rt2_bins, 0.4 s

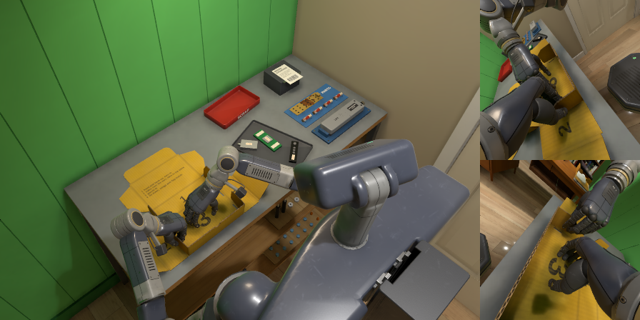R 483 26 17, 1 0 -100, 7 100 0, 53, tips 15 13 125, 21 80 125, 4 81 125, -12 81 122, -28 83 109. L 464 146 38, -3 0 -100, 0 100 0, 0, tips 17 -38 124, 21 -52 126, 4 -51 126, -12 -45 121, -28 -49 110. Base. Camera -107 391 1147, 48 -42 -77, -67 -74 -1

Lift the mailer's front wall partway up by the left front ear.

0 128 128 128 128 128 128 155 128 128 128 128 128 128 128 128 128 128 128 128 128 128 128 134 128 138 128 128 128 249 128 135 130 128 124 129 128 125 128 128 126 128 128 126 128 128 128 128
